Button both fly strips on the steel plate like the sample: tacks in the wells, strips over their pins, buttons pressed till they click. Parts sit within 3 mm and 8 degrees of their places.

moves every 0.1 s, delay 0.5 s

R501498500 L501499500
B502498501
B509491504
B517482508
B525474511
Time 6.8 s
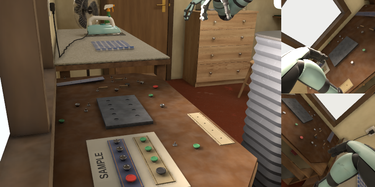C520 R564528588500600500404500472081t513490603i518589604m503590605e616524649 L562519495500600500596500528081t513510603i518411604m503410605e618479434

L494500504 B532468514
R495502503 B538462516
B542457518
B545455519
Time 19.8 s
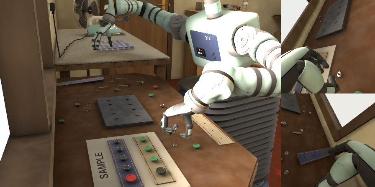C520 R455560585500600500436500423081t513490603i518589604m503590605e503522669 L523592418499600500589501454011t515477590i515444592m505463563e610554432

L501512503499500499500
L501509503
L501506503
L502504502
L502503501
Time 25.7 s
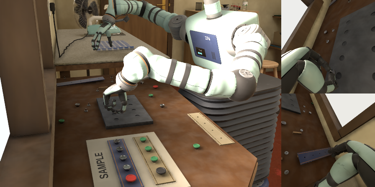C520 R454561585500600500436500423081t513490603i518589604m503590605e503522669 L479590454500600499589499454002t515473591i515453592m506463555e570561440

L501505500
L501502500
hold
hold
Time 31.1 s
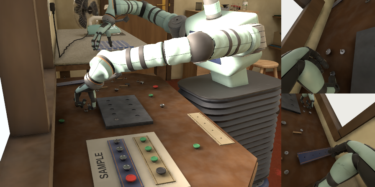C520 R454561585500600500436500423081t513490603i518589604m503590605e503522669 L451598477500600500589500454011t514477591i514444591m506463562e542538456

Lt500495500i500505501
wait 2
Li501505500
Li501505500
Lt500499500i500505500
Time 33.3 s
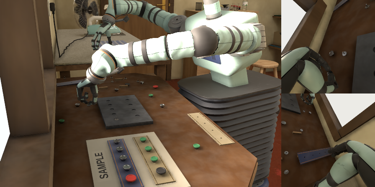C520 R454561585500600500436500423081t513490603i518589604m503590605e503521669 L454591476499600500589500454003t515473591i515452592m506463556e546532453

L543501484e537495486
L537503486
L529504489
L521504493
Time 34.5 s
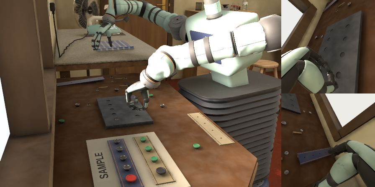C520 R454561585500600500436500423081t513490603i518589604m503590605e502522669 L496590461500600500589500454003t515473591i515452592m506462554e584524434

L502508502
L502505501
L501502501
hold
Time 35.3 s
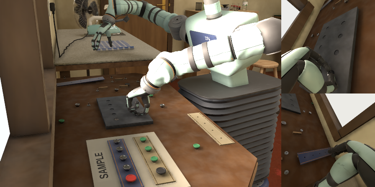C520 R454561585500600500436500423081t513490603i518589604m503590605e502522669 L496595462500600500589500454003t515473591i515452592m506462554e583526433

Lt500499500i500501500
Lt500501500i500499500
Lt500502500i500498500
Lt500503500i500497500
Lt500505500i499493500m500501504
L501498501t500502500m500501506
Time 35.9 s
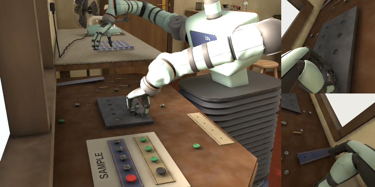C520 R454561585500600500436500423081t513490603i518589604m503590605e502522669 L496596462500600500589500454004t515473591i515452592m506462554e583526433

Lm500501506
L501497500m500500504
L501494500m500500503
L501492500
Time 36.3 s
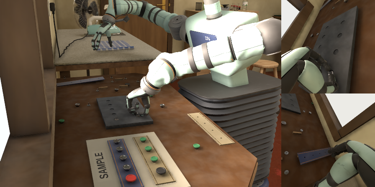C520 R454561585500600500436500423081t513490603i518589604m503590605e502522669 L496596462500600500589500454006t515475591i515451592m506462554e583526433

L501492501
L501492503
L499489512500502500500
L498486523500504500500
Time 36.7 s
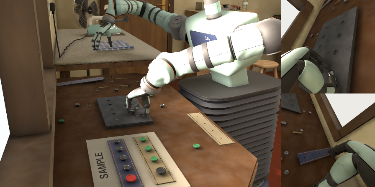C520 R454561585500600500436500423081t513490603i518589604m503590605e502522669 L496595462500600500589500454010t515477591i514445592m506464560e583526433

L496487536500505500500e483491506
L495490544500506500500
L494494548500506500500
L494497549500506501500
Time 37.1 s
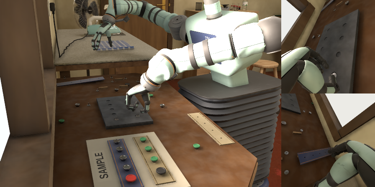C520 R454561585500600500436500423081t513490603i518589604m503590605e502522669 L496593462500600500589500454010t515477591i514444592m506464562e584525434

L494499549500506501500
L494499550500506500500
L495498550500506500500e466496520
L495498550501506500500e467496522
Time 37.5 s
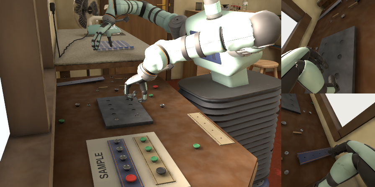C520 R454561585500600500436500423081t513490603i518589604m503590605e502522669 L494588476500600500585500448010t515477591i514444592m506464562e578522436

L495498549501506500500
L494499549500506501500
L494499549500506501500
L494498549501506500500
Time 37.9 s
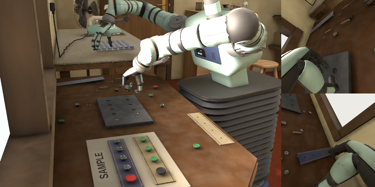C520 R454561585500600500436500423081t513490603i518589604m503590605e502522669 L491588498500600499580499440010t515477591i514444592m506464562e564520442

L495498548501506500500
L495499548500506501500e474502534
L494498549500506501500e476502536
L494498549501506501500e478505537
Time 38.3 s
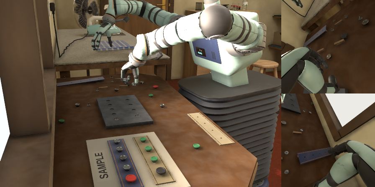C520 R454561585500600500436500423081t513490603i518589604m503590605e503521669 L488588520500600499574499433010t515477591i514444592m506464562e550519452

L495500549501506501500
L495503547500506501500
L495505541500506501500
L497507534501505500500
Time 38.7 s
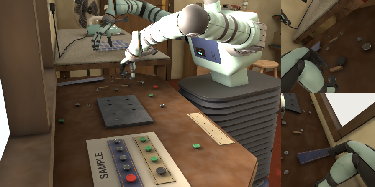C520 R454561585500600500436500423081t513490603i518589604m503590605e502522669 L484588542500600499568499427010t515477591i514444592m506464562e538519466

L498506524501505500500
L499504516501504501500
L500501507
L501499501
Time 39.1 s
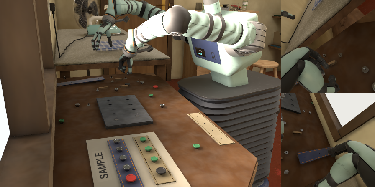C520 R454561585500600500436500423081t513490603i518589604m503590605e502522669 L481589564500600499561499421010t515477591i514444592m506464562e528521484

hold
hold
L503507500500501500500
L504514501
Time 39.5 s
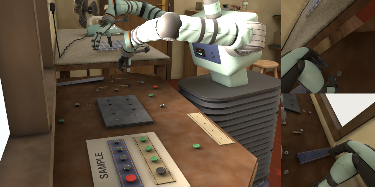C520 R454561585500600500436500423081t513490603i518589604m503590605e502522669 L480592575500600500555499416010t515477591i514444592m506464562e525527493

L504514501
L503510500
L502506500
L502503500
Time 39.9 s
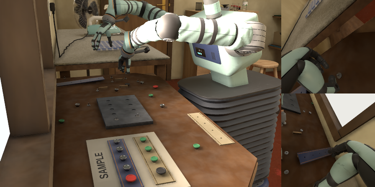C520 R454561585500600500436500423081t513490603i518589604m503590605e502522669 L480592576500600500554500416010t515477591i514444592m506464562e525527494

L502501500
hold
hold
Lt500495500i501505500
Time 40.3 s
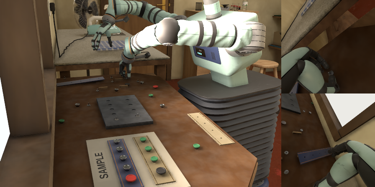C520 R454561585500600500436500423081t513490603i518589604m503590605e502522669 L480599576500600500554500416010t515477591i514444592m506464562e524531494

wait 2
Li500505501
hold
Lt500498500i500505500
Lt500501499i500501499
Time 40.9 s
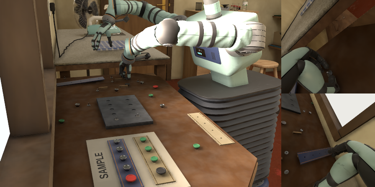C520 R454561585500600500436500423081t513490603i518589604m503590605e502522669 L480599577500600500554500416009t515476591i515445591m506464562e524532494

Lt501498498i501503498m500500498
L502498499m500500497
L502493499t501496498i501504498
L501487499i500504499m500500497
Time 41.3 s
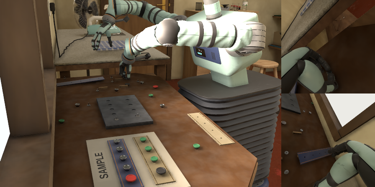C520 R454561585500600500436500423081t513490603i518589604m503590605e502522669 L480599577500600500554500416003t515472591i515451592m506464562e524532494

L501482500e501490501
L502480494t499496499m500500497
L502481482
L503484470i501504498m500500498
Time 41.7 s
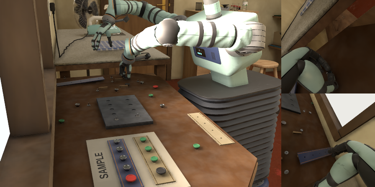C520 R454561585500600500436500423081t513490603i518589604m503590605e502522669 L481599576500600500554500416003t515473590i516452591m506463560e524532494

L504488461t500497499m500499499
L504492455
L504496453
L504498452i501505497m500500499e517503463
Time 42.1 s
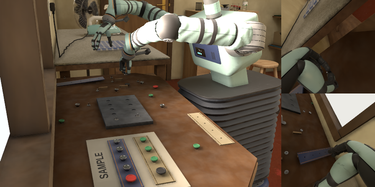C520 R454561585500600500436500423081t513490603i518589604m503590605e502522669 L481593575500600500554500416002t515473590i515452592m506463557e525527493

L504499452
L504499452
L504498452
L504499451
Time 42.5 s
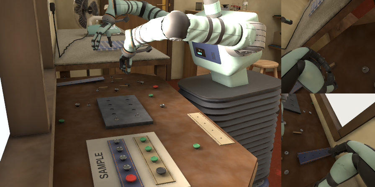C520 R454561585500600500436500423081t513490603i518589604m503590605e502522669 L481588560500600500554500416002t514472590i516452592m506463555e530525478

L504499452
L504499452i500504498
L504499453e524504479
L504501456
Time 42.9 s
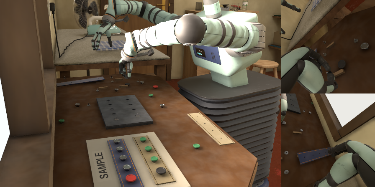C520 R454561585500600500436500423081t513490603i518589604m503590605e502522669 L483588539500600500554501416003t514473591i516452592m506463555e538526462

L503503462t501497499
L503505471t501498499i501503498m500500501
L502504479m500500502
R501498500 L501502488t500498499
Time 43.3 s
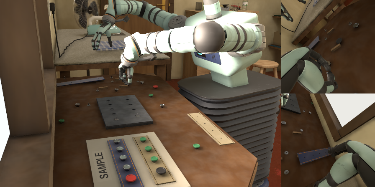C520 R454561585500600500436500423081t513490603i518589604m503590605e503522669 L484588517500600500554500416003t514473591i516452592m506463554e550530449

Lt500497499
L501498500
hold
hold
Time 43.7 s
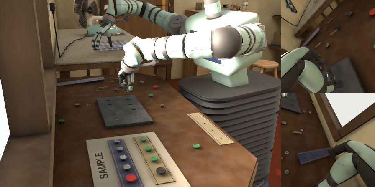C520 R454561585500600500436500423081t513490603i518589604m503590605e503522669 L486589501500600500554500416003t515473591i515452592m506463555e558532443

L503505502
L505510503
L505510502
L503508502
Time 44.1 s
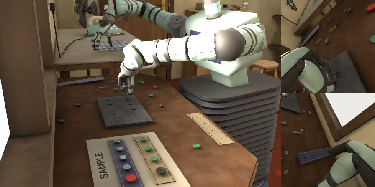C520 R454561585500600500436500423081t513490603i518589604m503590605e503522669 L486590497500600500554500416003t515473591i516453592m506463556e559533442

L502505501500499501500
L501503500
hold
hold
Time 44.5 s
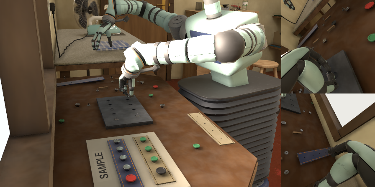C520 R454561585500600500436500423081t513490603i518589604m503590605e503522669 L487593498500600500554500416003t515473591i516453592m506463556e559534442

hold
Lt500499499i500502499
Lt500501500i500501500
Li500499500
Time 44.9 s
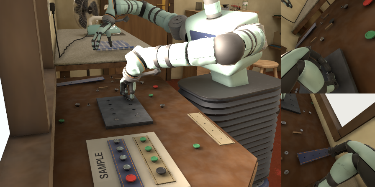C520 R454561585500600500436500423081t513490603i518589604m503590605e503522669 L487596499499600500554500416003t515473591i516453592m506463556e559536442

Lt500502500i500498500
L501498500t500503500i500496500
Lt499505500i499492500m500500503
Lt500502500m500501504
Lt500501500m499501504
Lm499500503
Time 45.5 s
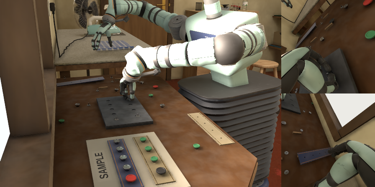C520 R454561585500600500436500423081t513490603i518589604m503590605e503522669 L487596499499600500554500416003t515474591i516453592m506463556e559536442

hold
L502496500
L502493500m500500501
L501491500
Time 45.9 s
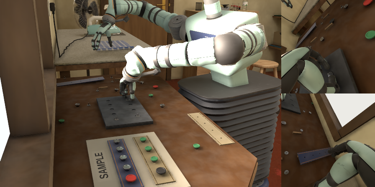C520 R454561585500600500436500423081t513490603i518589604m503590605e503522669 L487596499499600500555500416011t515478591i515446592m506463559e559536442

L501492500
L499491506500501500500
L496487516
L492486527500502500500
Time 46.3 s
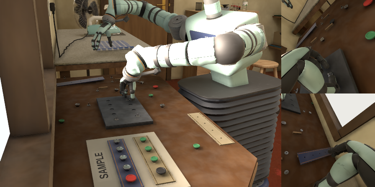C520 R454561585500600500436500423081t513490603i518589604m503590605e503522669 L487595499499600500555500416011t515477591i515444592m505463562e559535442

L489488537500502500500e474492520
L487492542500502500500
L487496544500502500500
L487498545500502500500
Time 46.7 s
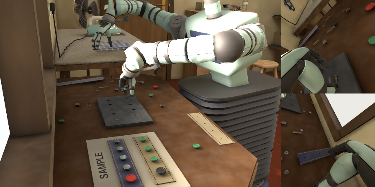C520 R454561585500600500436500423081t513490603i518589604m503590605e503522669 L486592501499600500554500416011t515477591i515444592m505463562e559534442

L487498545500502501500
L486498545500503501500
L486499545e476502537
L487500545501502501500e478503538
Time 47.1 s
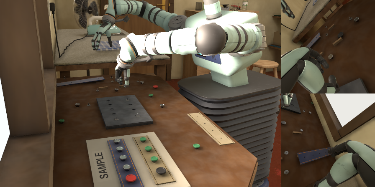C520 R454561585500600500436500423081t513490603i518589604m503590605e502522669 L480588517500600500551500414011t515477591i515444592m505463562e549531450

L487501544500502501500e480507540
L487504541500502501500e483511539
L489506535501502501500e487513535
L492507527501502501500e491513528
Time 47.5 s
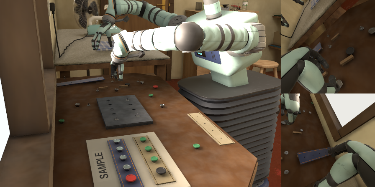C520 R454561585500600500436500423081t513490603i518589604m503590605e502522669 L474588537501600499548499412011t515477591i515444592m505463562e536531464

L495504518500502501500
L498502510t499500500
hold
hold
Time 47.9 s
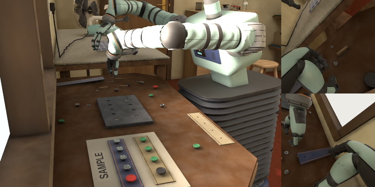C520 R454561585500600500436500423081t513490603i518589604m503590605e502522669 L467590556500600499545499411011t515477591i515444592m505463562e528533481

hold
hold
L503506501501501500500
L504513502
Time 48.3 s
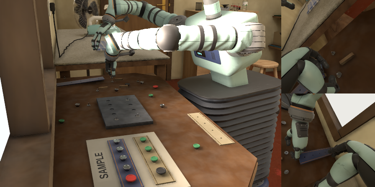C520 R454561585500600500436500423081t513490603i518589604m503590605e502522669 L465592563500600499543499410011t515477591i515444592m505463562e525536491

L503513501
L503510500
L503506499
L502503499
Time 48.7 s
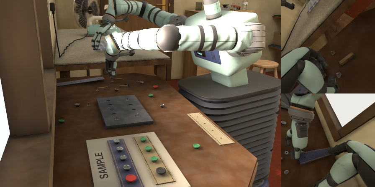C520 R454561585500600500436500423081t513490603i518589604m503590605e502522669 L465593563500600500543500409011t514477591i515444592m505463562e525537491

hold
hold
Lt501497500i500503500
Lt500495500i500505500
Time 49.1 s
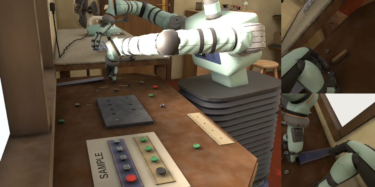C520 R454561585500600500436500423081t513490603i518589604m503590605e502522669 L466598564500600500542500409011t514477591i515444592m505463562e525540491

hold
Lt500497500i500505500
Li500505500
Lt500499500i500505500
Lt500498500i500505500
Lt500501499i500501499
